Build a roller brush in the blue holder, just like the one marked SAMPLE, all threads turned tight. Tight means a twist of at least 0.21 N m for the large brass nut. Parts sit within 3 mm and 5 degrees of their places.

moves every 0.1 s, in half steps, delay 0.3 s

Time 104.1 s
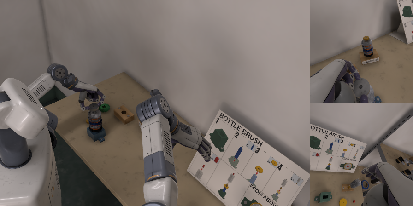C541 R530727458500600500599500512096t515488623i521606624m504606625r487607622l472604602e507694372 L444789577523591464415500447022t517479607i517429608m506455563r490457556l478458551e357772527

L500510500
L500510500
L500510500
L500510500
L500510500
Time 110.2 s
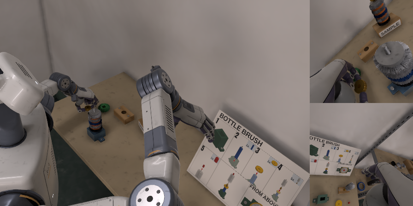C541 R530705458500600500599500512096t515488623i521606624m504606625r487607622l472604602e507673373 L433809598500600500416500446012t517473606i517435608m506456565r491459557l479460552e361758523

R500456500e500456500 L500456500e500456500
R500458500e500458500 L500458500e500458500
R500460500e500460500 L500460500e500460500
R500458500e500458500 L500458500e500460500
R500460500e500460500 L500460500e500460500
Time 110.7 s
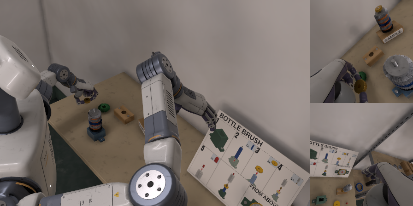C541 R530693458500600500599500512096t515488623i521606624m504606625r487607622l472604602e507659373 L433797598500600500416500446013t517473606i517435608m506455563r490457556l478458551e361745524

R500460500e500460500 L500460500e500458500
R500462500e502460499 L500462500e500460500
R500464500e502460499 L500464500e502460499
R500474500e504466498 L500472500e504464498
R499488498 L500486500
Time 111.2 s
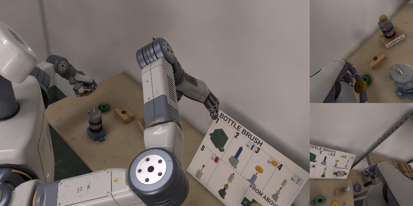C541 R530683458500600500599500512096t515488623i521606624m504606625r487607622l472604602e507651373 L433788598500600500416500446013t517473606i517435608m506455563r490457556l478458551e361736524

hold
R500500500
hold
hold
R500498500
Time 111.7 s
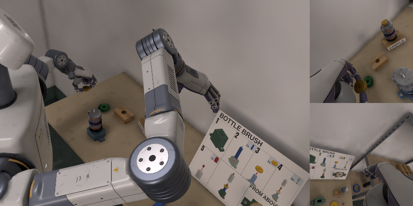C541 R530678458500600500599500512096t515488623i521606624m504606625r487607622l472604602e507644372 L433782598500600500416500446013t517473606i517435608m506455563r490457556l478458551e361730523

L502494495500482500500
L505488487500448500500
L510488478500420500500e535562441
L513494475500402500500e569586430
L516500471501394502500
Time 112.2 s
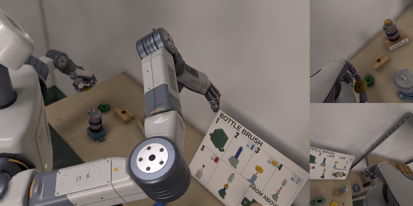C541 R530677458500600500599500512096t515488623i521606624m504606625r487607622l472604602e507644372 L433781597500600500425499433013t517473606i517435608m506455563r490457556l478458551e362732520

L517506468501392502500
L518510468501392502500e609560464
L519512465501394502500e611544479
L519514463501394502500e628540478
L519516463498394501500e639530482
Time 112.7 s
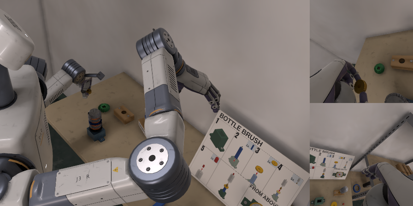C541 R530677458500600500599500512096t515488623i521606624m504606625r487607622l472604602e507644372 L436781590501600500499500400013t517473606i517435608m506455563r490457556l478458551e379750506

L519516465498394501500e637516493
L519518469499392503500e631502505
L516520473499406503500e609494508
L515524474497432503500
L510522478496462502500
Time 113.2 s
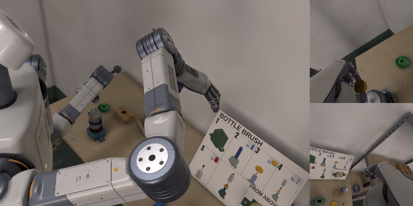C541 R530677458500600500599500512096t515488623i521606624m504606625r487607622l472604602e507644372 L441785581501600501587499450013t517473606i517435608m506455563r490457556l478458551e418758501

L505512487498484501500
hold
hold
hold
L501502502
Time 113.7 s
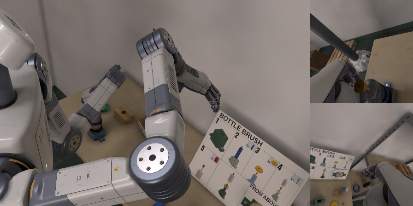C541 R530677458500600500599500512096t515488623i521606624m504606625r487607622l472604602e507644372 L443789577500600500598500482013t517473606i517435608m506455563r490457556l478458551e429757500

L499506503
L499508503
L501508502
L500508500
L500508500
L500508500
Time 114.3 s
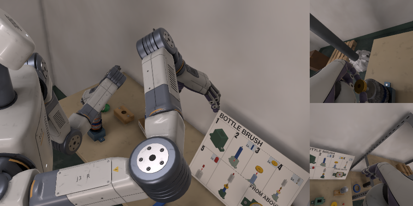C541 R530677458500600500599500512096t515488623i521606624m504606625r487607622l472604602e507644372 L443791577500600500598500481013t517473606i517435608m506455563r490457556l478458551e429757500

L500508500
L500508500
L500506500
L500506500
hold
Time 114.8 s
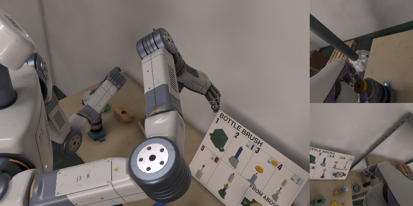C541 R530677458500600500599500512096t515488623i521606624m504606625r487607622l472604602e507644372 L443793577500600500598500481013t517473606i517435608m506455563r490457556l478458551e429757500

L499504498
L499504498
L499506498
L500500500
L500498500
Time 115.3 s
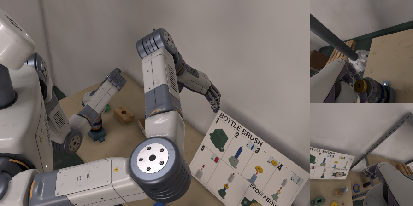C541 R530677458500600500599500512096t515488623i521606624m504606625r487607622l472604602e507644372 L443794577500600500598500481013t517473606i517435608m506455563r490457556l478458551e429757500

hold
hold
hold
hold
L497500499502536499500
L498500501502574499500
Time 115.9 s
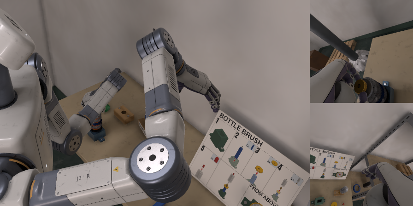C541 R530677458500600500599500512096t515488623i521606624m504606625r487607622l472604602e507644372 L443794577500600500598500481013t517473606i517435608m506455563r490457556l478458551e429757500

L497500499500598500500e387512467
L496500502500608500500
L498500501500614500500
L499500503500614500500e350472502
L499500503501614497500
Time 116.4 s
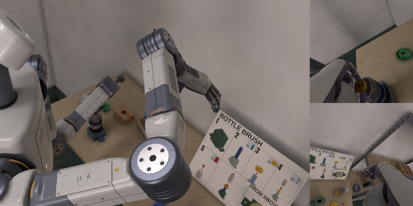C541 R530677458500600500599500512096t515488623i521606624m504606625r487607622l472604602e507644372 L443794577500600500575500434013t518473606i517435608m506455563r490457556l478458551e415759495

L499500503501616497500
L501500502499616498500e355412567
L501500502499616498500
L501500502499610498500
L500500500499604498500
